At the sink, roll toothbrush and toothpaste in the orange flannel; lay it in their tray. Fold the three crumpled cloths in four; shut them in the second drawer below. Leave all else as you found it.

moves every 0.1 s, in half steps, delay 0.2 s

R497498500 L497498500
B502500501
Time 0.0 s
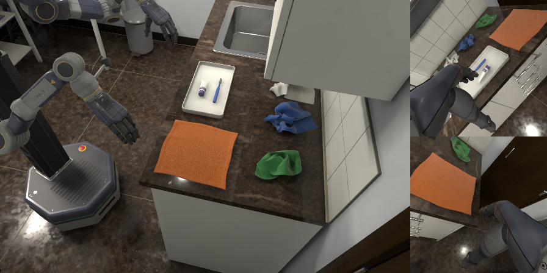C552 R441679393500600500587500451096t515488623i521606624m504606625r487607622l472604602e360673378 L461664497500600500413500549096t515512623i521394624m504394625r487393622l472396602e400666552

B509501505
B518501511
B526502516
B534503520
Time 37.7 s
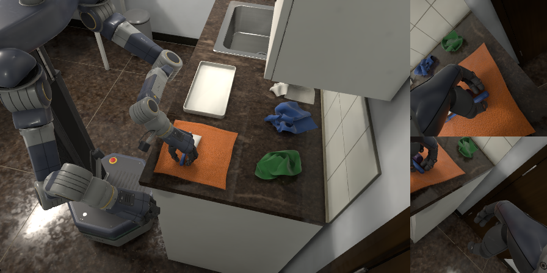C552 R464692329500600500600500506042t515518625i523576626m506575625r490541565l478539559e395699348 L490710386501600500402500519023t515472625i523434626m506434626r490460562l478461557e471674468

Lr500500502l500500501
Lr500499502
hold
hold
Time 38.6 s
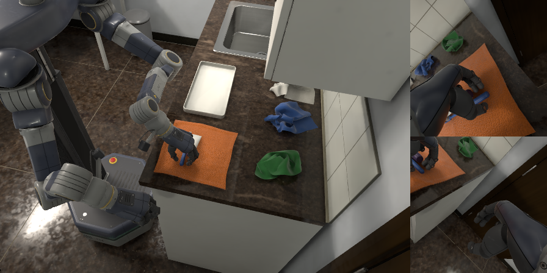C552 R464692329500600500600500506042t515518625i523576626m506575625r490541565l478539559e395699348 L489709386501600500402500519029t514475625i523431625m506431626r490460566l479461560e471673468

R499496508 L498474504
R499498508 L498478504t501501500i500499500m500499500
R499500516499500498500 L497484510
R501500527i500499500 L495488516499504498500t500502500i500498500m500498500
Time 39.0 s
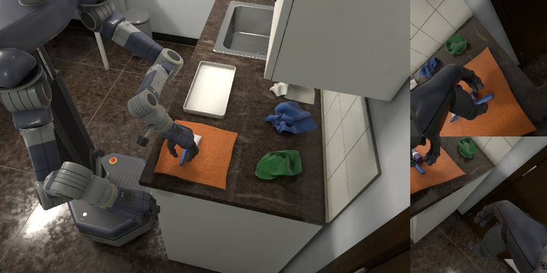C552 R464692330500600500600500506042t515518625i523576626m506575625r490541565l478539559e396699348 L489703386501600500402501519029t514475625i523431625m506431626r490460566l479461560e471671467

R504502542500498497500 L493492530499508498500
R506504554500498497500 L493492543499510498500t500502500i500498500
R505506566499498496500 L492492552498512497500e508510554
R506508574499498496500t500501500m500499500 L491492557499514496500t500502500i500498500m500498500e507510562
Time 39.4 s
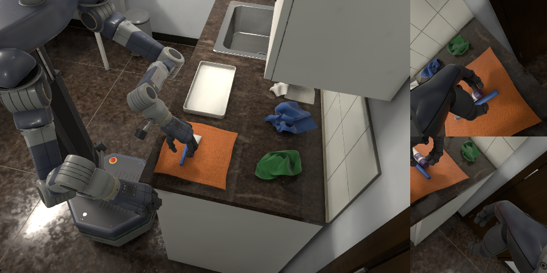C552 R465693336501600500600499506042t515518625i523575626m506575625r490541565l478539559e396701351 L488701390502600500403502523033t515477625i523429625m506429626r490460566l479461560e472672471

R507510578501498494500 L490494563499516496500e503514566
R508510580 L489496564499516498500t500502500e498516570
R508510577500498497500 L489496561499514498500i500499500
R507512572500498497500 L488496557499514496500t500502500i500499500m500499500
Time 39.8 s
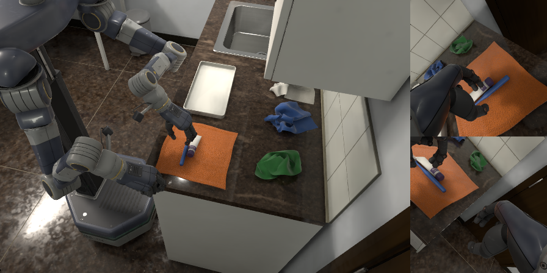C552 R467695353505600500600495507041t515519625i523575626m506575625r490541565l478539559e395705360 L487700403504600498406505533037t515479625i523427625m506427626r490460566l479461560e474675484

R507512565500498497500 L489496551500512497500i500499500
R505510556500498497500 L490498543500508500500
R505510546 L490500536500506500500
R504512542 L490504533500506500500
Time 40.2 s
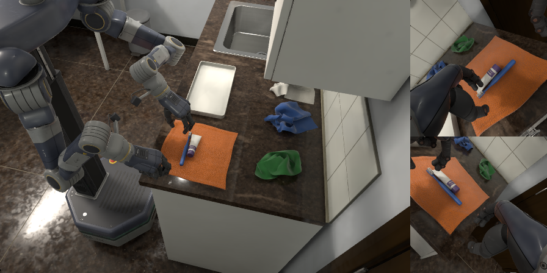C552 R469698368507600500599493509040t515519625i523575626m506574625r490541565l478539559e393708368 L485699415506600497410507542039t515481625i523426625m506426626r490460566l479461560e471678498

R503512540 L490508530500504500500e488506537
R504512538 L489510528500504500500
R504514535 L489512526500504500500
R502514529 L491516522
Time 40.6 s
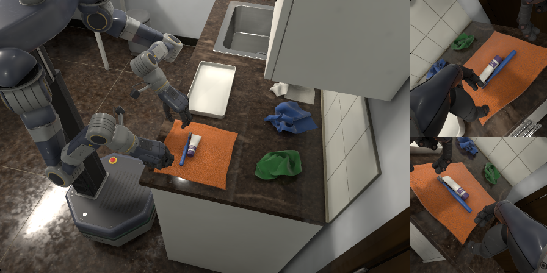C552 R470700376507600500599493509040t515519625i523575626m506574625r490541565l478539559e392710373 L483700421506600496411507545040t515481625i524426625m506426626r490460566l479461560e468681507

R501514522 L492516516500502500500
R500514513 L494514509500502500500
R499516506 L495514504
R498516501 L498516501
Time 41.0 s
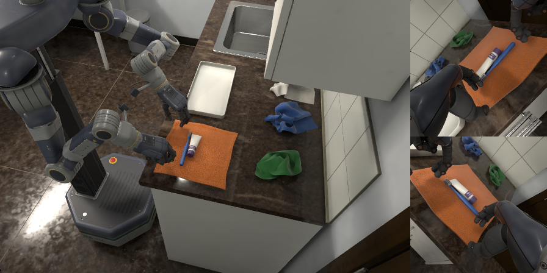C552 R471704383507600501599493509040t515519625i523575626m506574625r490541565l478539559e390711377 L481704426506600496412507548040t515481625i524426625m506426626r490460566l479461560e464683513

R498516501 L498516501
R497516500 L498516501
R497514500 L497514500
R497510500 L498510501
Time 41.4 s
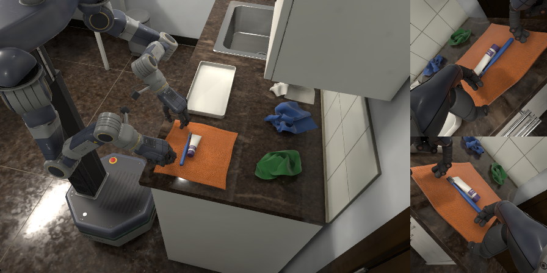C552 R471707383507600501599493509040t515519625i523575626m506574625r490541565l478539559e387711382 L481707426506600496413507548040t515481625i524426625m506426626r490460566l479461560e462685515

R500504500 L498504501
hold
hold
hold
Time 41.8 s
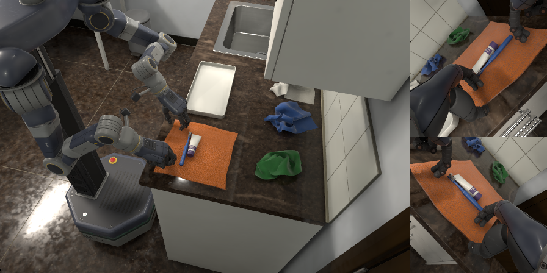C552 R471709383507600501599493509040t515519625i523575626m506574625r490541565l478539559e385712384 L481709426506600496412507548040t515481625i524426625m506426626r490460566l479461560e461686516

hold
hold
R497500500
R496500498
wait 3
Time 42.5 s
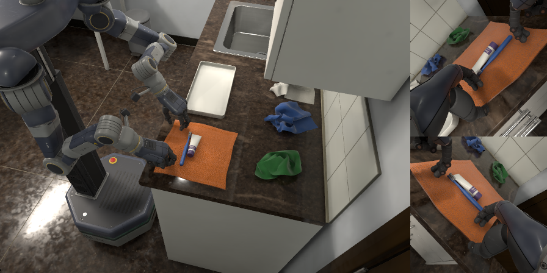C552 R471709383507600501599493509040t515519625i523575626m506574625r490541565l478539559e385712385 L481709426506600496412507548040t515481625i524426625m506426626r490460566l479461560e461686515

R498500501 L500502500
R498502501 L500504500
R498506501 L498506501
R498506501 L496506501
R497504500 L497506500
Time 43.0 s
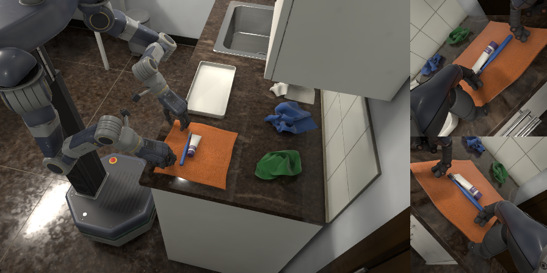C552 R471710383507600501599493509040t515519625i523575626m506574625r490541565l478539559e385712385 L481710426506600496412507548040t515481625i524426625m506426626r490460566l479461560e461686516

R497504500 L497504500
L498502501
hold
hold
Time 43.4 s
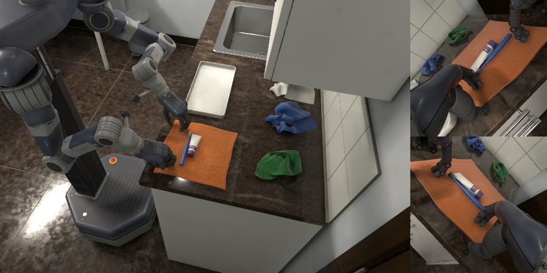C552 R471711383507600501599493509040t515519625i523575626m506574625r490541565l478539559e384712386 L481711426506600496412507548040t515481624i524426625m506426626r490460566l479461560e460686516

Rt500503500i500498500m500499500 Lt501496499i500502499m500502499
Rt501509498i500495499m500496499r500500499l500500499 Lt501491499i500504500m500504499r500500498l500499499
Rt501516497i500492498m500493498r500500497l501500497 Lt501485497i500507499m500507498r500500497l501500497
Rt502523494i499488497m500489497 Lt502479495i499510498m500510497l501500497
Rt502520494i499489498m499490497r500500497 Lt502479494i499511498m499511497r500500497l501499497
Rt501511497m500493499r500500497l501500498 Lt501490498i499507499m500507499r500500497l501500497
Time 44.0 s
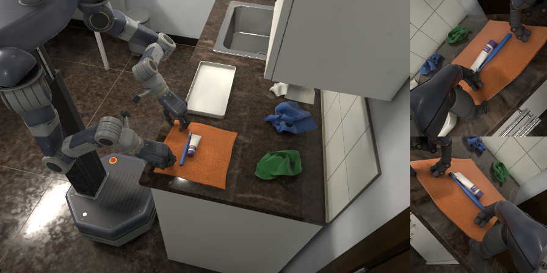C552 R471711383507600501599493509028t516527623i523570625m506571624r490541564l479539558e384712386 L481711426506600496413507548028t516473623i524430625m506430625r490460564l479461558e460686516

Rt500502500l500500498 Li500504500m500504500l500500498
Rt499495503i500499501m500500502r500500497l500500498 Lt499504502m500501501r500500497l500500498
Rl500500498 Lt499505502i500501500l500500498
Rt499495502i501500501r500501497l500501498 Lt499506502m500500501r500499497l500499498
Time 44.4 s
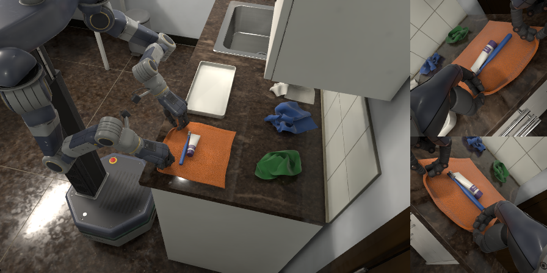C552 R471711383507600501599493509001t517544619i522560623m506561622r490541561l479539555e384712387 L481711426506600496412507548002t517456620i523439624m506440623r490460561l479461555e460686516

Rt499498501i501499500m500499500l500501498 Lt499503502i500500501l500499498
Rt499497501i501500500
Rt500503499i500497499m500497499r499501500l500501499 Lt500494498i500504499m500503499r499498500l500499500
Rt501511496i499494498m500494498r499501500 Lt501486495i499508498m500507498r499498500
Rt502516494i498492497m500492497r499501499 Lt502483493i499509497m500509497r500498499l500499500
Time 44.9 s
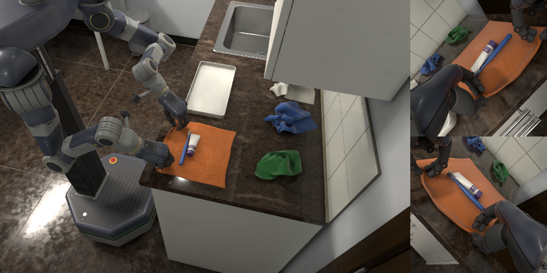C552 R471711383507600501599493509006t516539622i523560624m506561624r491541557l479540552e384712387 L481711426506600496412507548008t516462622i523440624m506440624r490459557l478459552e460686516

Rt501514495i499493498r500501499 Li499508497
Ri499493498m500494498l500501499 Lt502486494i499509497m499508497l500500499
Rt501509496i499493498r500501499
Rt501509496i499492497m499494498
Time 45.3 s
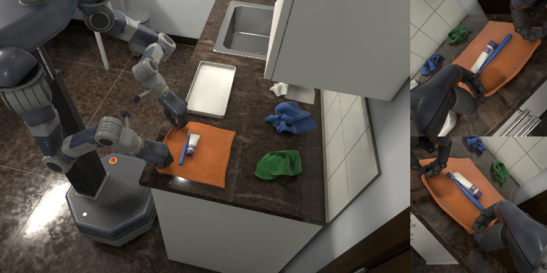C552 R471711383507600501599493509000t516548619i523555623m506555622r490542557l478541552e384712387 L481711426506600496413507548000t516456621i523443624m506444623r490457557l478458552e460686516

Rt501510496i499491498m499494498 Lt501485494i499510497m500508497
hold
Rt502511495i498491497m500494498 Lm500509496
Rt502512494i498490496m500493497 Lt501483493i498511496
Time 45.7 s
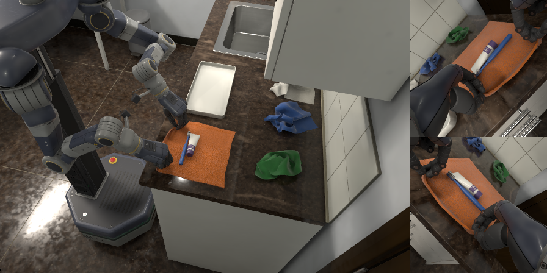C552 R471711383507600501599493509000t516549619i524555624m505554622r490543556l478542551e384712387 L481711426506600496412507548000t516456621i523443624m506445623r490457556l478459551e460686516

Lm499510496
Rm500494497
Rt502513494i497491496 Lm499510495r499500499
Lt501482492i497512496m499510495
hold
Ri498490496
Lt502481491i498512495m500510495
hold
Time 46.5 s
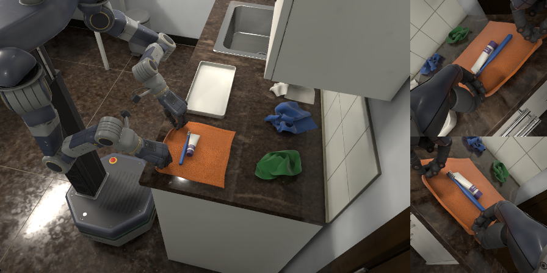C552 R471711383507600501599493509000t516550619i524554624m506551622r490543556l478542551e384712387 L481711426506600496413507548000t516456622i523445625m506446624r489457556l478459551e460686516

Rm500495498 Lm499511495
hold
R498498501 L497500500
R500496500 L497496500
R500492500 L499492498e509490498
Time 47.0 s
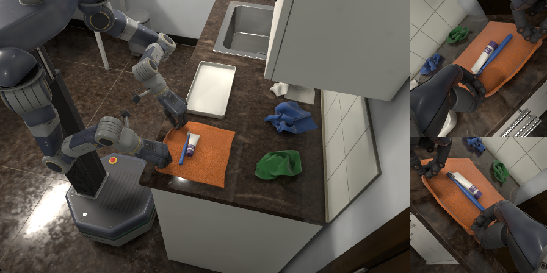C552 R471711383507600501599493509000t516551619i524554624m506551622r490543556l478542551e384712386 L481711426506600496412507548000t517456622i524445625m505447624r489457556l478459551e460686516

R500488500 L500488500e512490499
R500486500m499495498 L500486500
R500486500 L502484499
R502484499 L503484500
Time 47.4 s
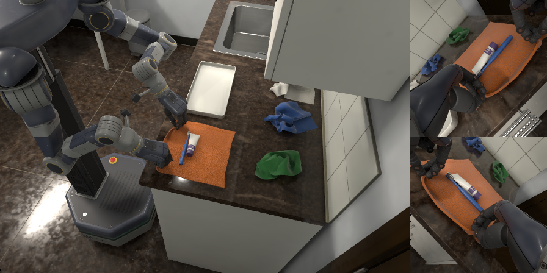C552 R471710383507600501599493509000t517550619i524554624m506551622r490543556l478542551e385712384 L481710426506600496412507548000t517456622i524445625m505448624r489457556l478459551e461685516

R504482499t499490505i499499501m501502503r500497510l501497509 L504484499
R504482499t499492505i499498501m501501503 L506482498
R507482500i499496500m501500502e519492465 L506482498
R507484500t499500500i499495498m500499499r500500502l500500501e517492467 L506484498
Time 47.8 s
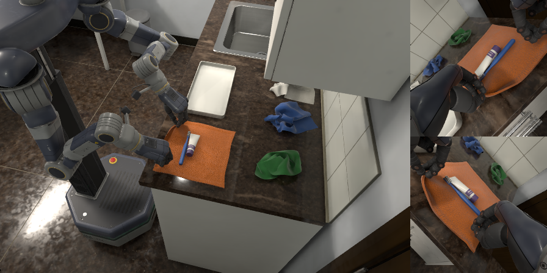C552 R472706382507600500599493509000t516549620i524554625m506550623r490542558l478541553e389711379 L482706426506600496412507548000t517456622i524445625m505448624r489457556l478459551e463684515

R505486496t499504498i498493497m500497498r500500497l501500497 L506486501
Rt499499501i499496499m500499500 L501492502
Rt499498500m500500501r500500497
Rt499497500i499496499m499500500r500501497l500501498
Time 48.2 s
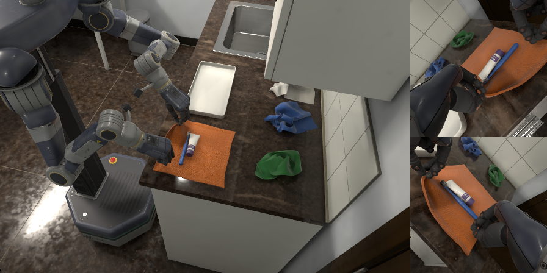C552 R474703382507600501599493509000t516548622i524554626m506550624r490540565l479539558e392710373 L484703426506600496412507548000t517456622i524445625m505448624r489457556l478459551e465682514

Rm499500500r500500498
Rt500497500i499498499m499501500r500500499
Rt500496501i500500499m500504501r500500502l500500502
R494500502t500489502i501506500m500510501r500500504l500499503
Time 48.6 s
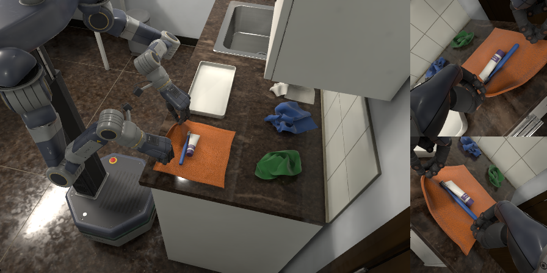C552 R474703382507600501599493509000t516546622i524553626m505549624r490540561l479540555e393710373 L484703426506600496412507548000t517456622i524445625m505448624r489457556l478459551e465682513

R494500502500502500500i500505500m500508501r500500504
R494500502t499489501i499508500m500509500r500500502l500500502
R494502505t499496500i499503500m501503500r500500502l500500502
R492502503500502500500t499494500i500506500m501506500
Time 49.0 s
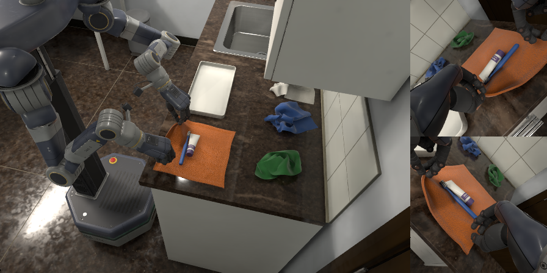C552 R473703382507600500599493508006t516536624i525558626m505558625r490540565l479539558e392710373 L484703426506600496412507548000t517456622i524445625m505448624r489457556l478459551e465682514

R494502502t499498501i500501500m501502500
R494504502500502500500t500495501i500505500m500505500
R494504502t500499501i500501500m500501500
R492504503500502500500t500495500i500506500m500506500
